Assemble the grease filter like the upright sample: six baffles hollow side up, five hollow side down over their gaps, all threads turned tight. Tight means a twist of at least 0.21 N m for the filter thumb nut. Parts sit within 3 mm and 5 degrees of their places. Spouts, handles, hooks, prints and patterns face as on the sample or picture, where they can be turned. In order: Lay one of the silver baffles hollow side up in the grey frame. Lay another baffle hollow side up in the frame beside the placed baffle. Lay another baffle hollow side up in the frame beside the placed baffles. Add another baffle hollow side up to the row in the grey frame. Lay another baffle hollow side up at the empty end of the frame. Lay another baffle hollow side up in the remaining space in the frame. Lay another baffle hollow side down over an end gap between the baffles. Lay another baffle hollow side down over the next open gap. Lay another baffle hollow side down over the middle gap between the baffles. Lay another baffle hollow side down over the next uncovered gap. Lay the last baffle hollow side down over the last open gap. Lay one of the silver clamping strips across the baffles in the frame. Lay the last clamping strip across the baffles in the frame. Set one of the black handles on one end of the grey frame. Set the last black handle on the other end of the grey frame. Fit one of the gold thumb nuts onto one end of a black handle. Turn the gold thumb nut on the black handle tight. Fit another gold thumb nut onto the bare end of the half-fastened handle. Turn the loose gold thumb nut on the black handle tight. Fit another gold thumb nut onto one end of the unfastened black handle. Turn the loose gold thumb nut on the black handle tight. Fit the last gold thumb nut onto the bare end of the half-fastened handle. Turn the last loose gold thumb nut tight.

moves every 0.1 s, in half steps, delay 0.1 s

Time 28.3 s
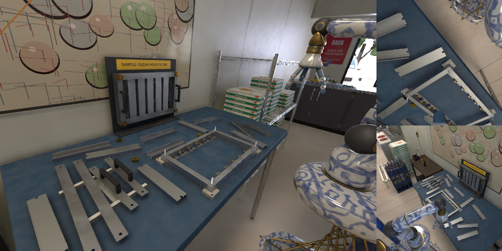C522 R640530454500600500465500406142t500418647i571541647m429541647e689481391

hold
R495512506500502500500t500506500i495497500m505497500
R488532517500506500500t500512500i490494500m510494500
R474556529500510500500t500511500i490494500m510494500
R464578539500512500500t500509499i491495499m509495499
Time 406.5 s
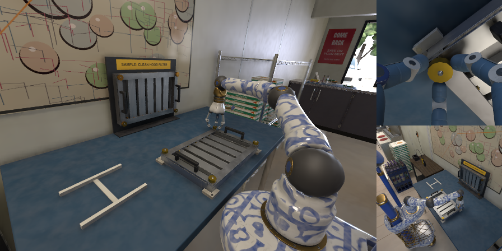C522 R548596477500600500485500401026t500480647i518512647m482510647e592536410

R497500501499432502500t500506496i492494495m507496496
R500500500500464500500t500507496i490494495m508495496e504508500
Ri491493495
Rt500504499i494494497m505499498
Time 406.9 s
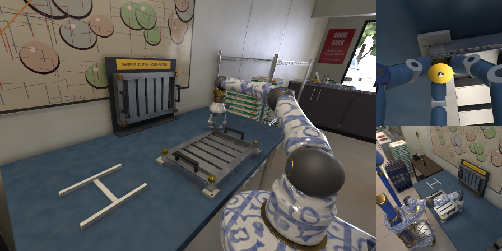C522 R547596477500600500516500401022t500482645i517512646m484508645e593537410

R500498500500500500500
hold
hold
R500498500500524500500t500505498i492492496m507498497
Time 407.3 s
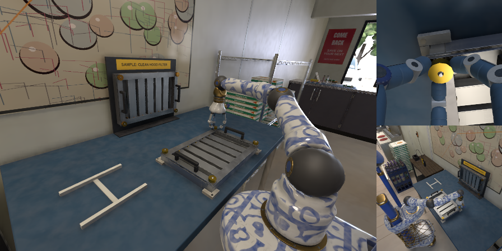C522 R547596477500600500516500401022t500482646i517512646m484509645e593537410

R500498500500550500500t500510495i486489492m513494493
R500498500500578500500t500514493i481487489m517491491
R500498500500598500500t500513494i482488490m515492492e499492497
R500498500500608500500t500513494i480488489m516492492
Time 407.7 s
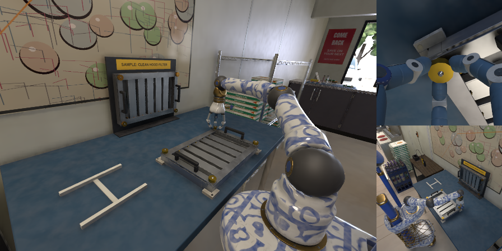C522 R547596477500600500464500407020t500482646i518510646m486508644e592535410

R501498498500610500500t500516492i478487486m517491489
R499498497500612500500t500518491i475486485m520489488e496490500
R499498497498610499500t500519490i475485484m521489487
R498498499498610499500
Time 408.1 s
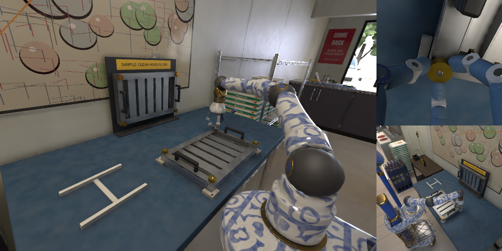C522 R548596477500600500404500473020t500482646i517510646m485507644e592533409

R498498499500610500500
R497498498500608500500e495490497
R497498498500610500500
R497498498500612500500
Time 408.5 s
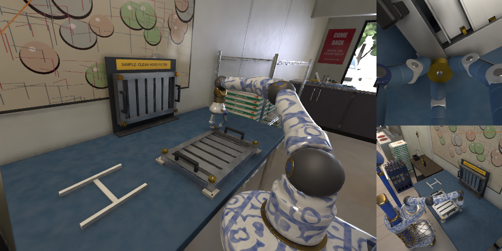C522 R548596477501600500409500541020t500482646i517509646m486507644e590530408

R495498497500610500500e490488496
R494496499500610500500m522491487
R494496499500610500500
R494498499500610500500e489488495
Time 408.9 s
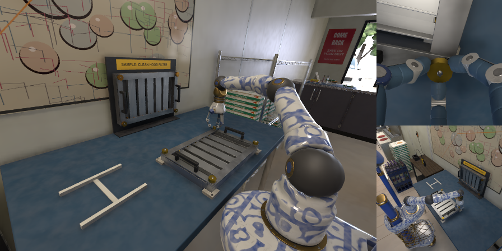C522 R548596477501600500468500595020t500482646i517509646m486508645e588527407

R493496500500612500500
R493496500500610500500
R493498500502606501500i474488484m520489487e490488496
R493496503502590501500
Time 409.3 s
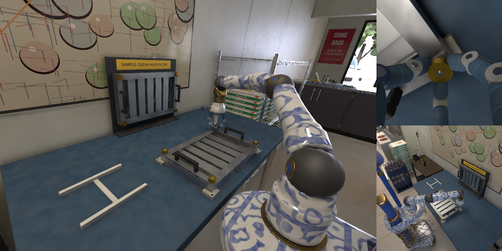C522 R548596477501600499546500589020t500483645i517505645m487512645e585524407

R496498502500568500500i474492485m521482484
R497498501500558500500i474495485m519479484
R499496502502554501500i473498486m517476485
R499496502502554501500i472500486m516474485
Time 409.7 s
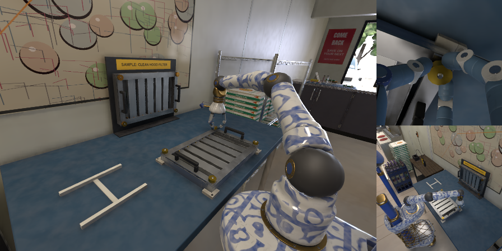C522 R547596477500600499581500559020t500483645i518502645m489516645e583523406

R499496502500554500500i472501486m515473485e498498499
R499496502500540500500i471502486m514472485
R499496502500526500500t501517491i470503485m514471484
R500500500500492500500t501517491i470504485m513470484
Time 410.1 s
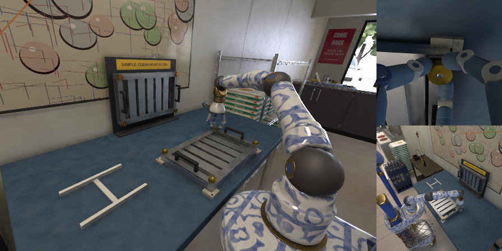C522 R547596477500600499594500534020t500483645i518502645m489516645e583523406

Ri470505485m513469483
hold
Rt501518491i470506486m514469483
hold
R501498498t501511495i481502492m510480491
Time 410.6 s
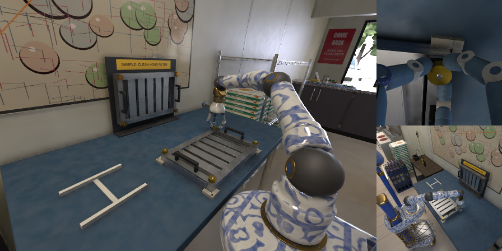C522 R547597477500600499591500541020t500483645i517504645m487514645e583523406

Rt500502499i497500499m502496499
Rt500499500i501500500m500501500
R501496498t500499500m499500500
R500494500t500498500i500502500m497500500
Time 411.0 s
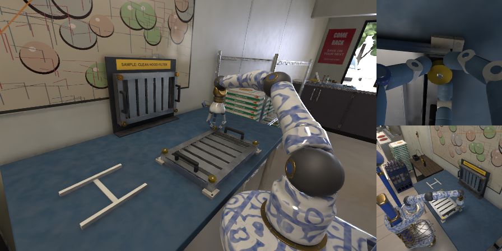C522 R547596477500600499591500541024t500481646i520503646m487517645e583523406

R500490500t500498500i501502500m497500500
R500486500t500496499i502503499m496501499
R500478500t500497500m497501500
R500468500t500497500i503504500m496500500
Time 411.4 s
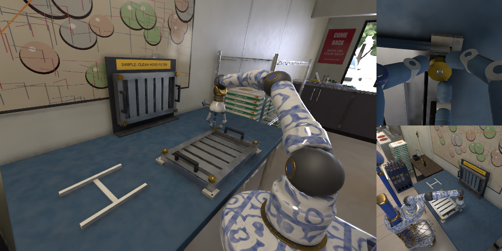C522 R547594477500600499592500540029t500478645i521506645m483517645e583522405

R498452499t500491501i507508501m491501501
R500432500t500486501i511511501m486503501
R500408500i509509501m488503501
R500402500t500493500i506506501m492502501
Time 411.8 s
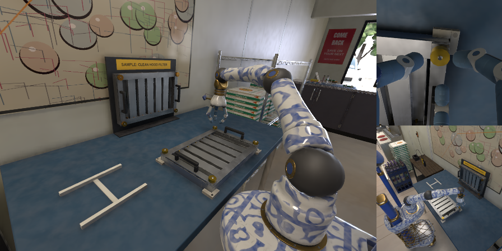C522 R547579477500600499592501540053t500465647i530516646m471519646e580518403

R500418500
R501446498m498500500
R501476498
hold
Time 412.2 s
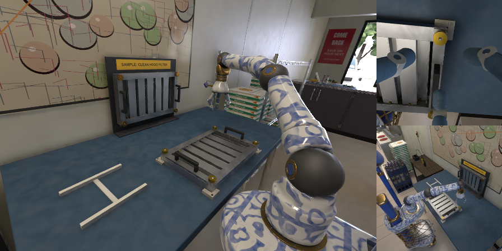C522 R547567477500600499592501540059t500462646i533518647m467519647e576516403

hold
R500500500
hold
hold
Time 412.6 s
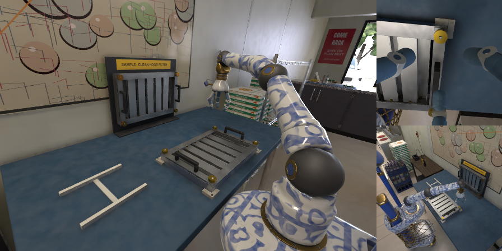C522 R547566476500600499592500540059t500462646i533518647m467519646e576517403

hold
hold
hold
hold
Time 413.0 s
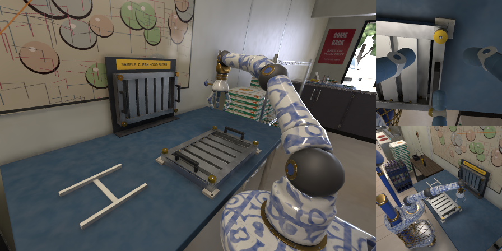C522 R547566477500600499592500540059t500462646i533518647m467519646e576517403

hold
hold
hold
hold
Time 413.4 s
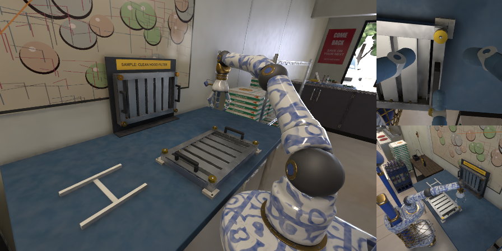C522 R547566477500600499592500540059t500462646i533518647m467519646e576517403

done
